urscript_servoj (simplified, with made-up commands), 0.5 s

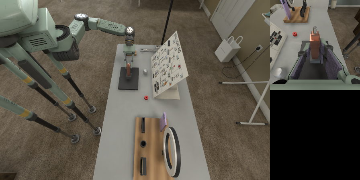R joints -75 85 97 113 36 75 87, 565 -61 848, -36 -80 -47, -91 42 0, 23. Torso joints 614. Base. Camera 364 -641 1475, 22 50 -84, 92 -38 2
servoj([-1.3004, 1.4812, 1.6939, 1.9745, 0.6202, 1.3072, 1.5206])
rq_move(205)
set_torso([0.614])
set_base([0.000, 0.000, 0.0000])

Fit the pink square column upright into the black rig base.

servoj([-1.2990, 1.5174, 1.6876, 1.9931, 0.6164, 1.2961, 1.5117])
rq_move(255)
set_base([0.000, 0.000, 0.0003])
